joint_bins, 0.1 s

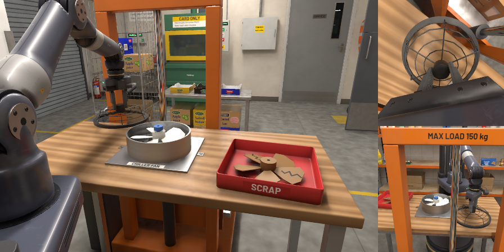R joints 17 60 45 0 75 138, 655 -178 106, 0 -1 -100, 44 -90 1, 39. Torso joints 545. Base. Camera -437 -262 373, 93 -18 -33, -20 -98 -2

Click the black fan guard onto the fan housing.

133 118 139 128 127 123 66 128 128 128 128
